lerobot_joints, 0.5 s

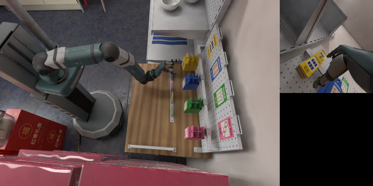R joints -20 81 79 -102 -19, 733 248 180, 99 15 -6, 2 29 96, 65, tips 15 -9 124, 15 98 126, 7 44 74. Torso joints 650. Base. Camera 679 -317 981, -16 38 -91, 97 22 -7
{"j1.pos": -20.0, "j2.pos": 80.9, "j3.pos": 78.9, "j4.pos": -101.5, "j5.pos": -19.3, "grip.pos": 68, "thumb_x.pos": 14.9, "thumb_y.pos": -9.1, "thumb_z.pos": 123.7, "index_x.pos": 14.8, "index_y.pos": 98.5, "index_z.pos": 125.9, "middle_x.pos": 6.7, "middle_y.pos": 43.7, "middle_z.pos": 74.1, "t1.pos": 650.1, "forward.pos": 0.0, "left.pos": 0.0, "turn_left.pos": 0.0}

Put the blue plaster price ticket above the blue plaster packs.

{"j1.pos": -20.0, "j2.pos": 80.9, "j3.pos": 78.9, "j4.pos": -101.6, "j5.pos": -19.3, "grip.pos": 68, "thumb_x.pos": 15.0, "thumb_y.pos": -9.2, "thumb_z.pos": 123.6, "index_x.pos": 14.8, "index_y.pos": 102.5, "index_z.pos": 124.4, "middle_x.pos": 6.7, "middle_y.pos": 43.7, "middle_z.pos": 74.2, "t1.pos": 670.8, "forward.pos": 0.0, "left.pos": 0.0, "turn_left.pos": 0.0}
